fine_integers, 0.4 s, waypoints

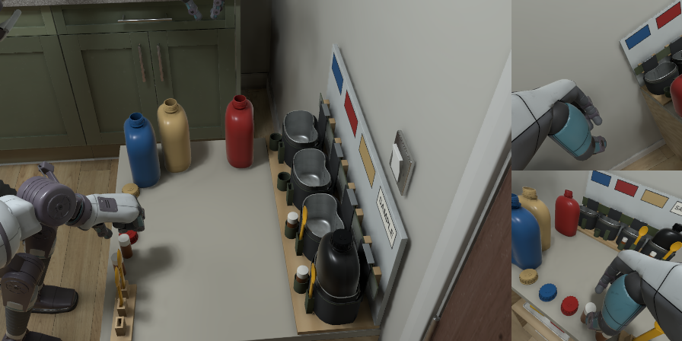R 496 -256 102, -7 23 -97, 94 34 1, 25, tips 21 27 153, 22 89 155, 9 55 93. L 629 387 285, 15 2 -99, -98 -11 -15, 23, tips 21 -36 153, 29 -80 155, 5 -80 155. Base. Camera 816 -1060 1102, -2 71 -70, 100 4 1
49583,-25581,10204,-16921,-24032,-2146,2472,2103,2660,15310,2241,8892,15490,886,5452,9258,62851,38690,28470,-22485,20180,-1480,2336,2141,-3615,15303,2927,-7981,15475,543,-8000,15466,0,0,0

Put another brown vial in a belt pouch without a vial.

49486,-25549,9434,-16897,-23997,-2108,2473,2115,2637,15312,2247,8840,15484,884,5423,9177,62904,38660,28383,-22455,20141,-1540,2398,2142,-3595,15303,2924,-8052,15481,545,-8006,15463,3,-1,0
